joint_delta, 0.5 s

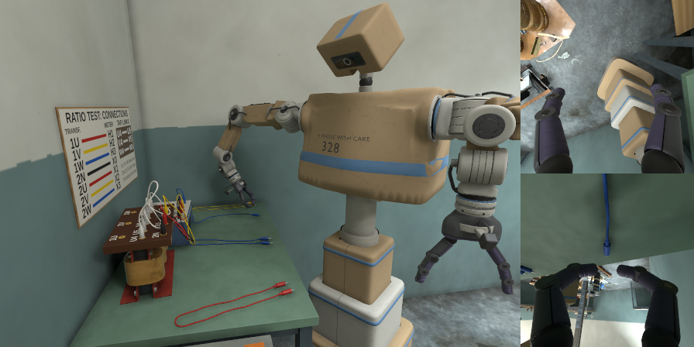R joints 37 97 -109 79 -42 41 -137, -26 -561 51, -25 48 -84, -88 -47 0, 25, tips 0 -21 130, 0 21 131. L joints 102 60 -104 141 -83 1 -71, 251 330 182, 0 0 -100, 47 -88 0, 126, tips 0 75 146, 0 -74 147. Torso joints 532. Base. Camera 880 400 531, -69 -69 -23, -70 71 -3

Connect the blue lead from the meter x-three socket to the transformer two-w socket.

R479455457504588476547501t500500500i500501500 B500500500
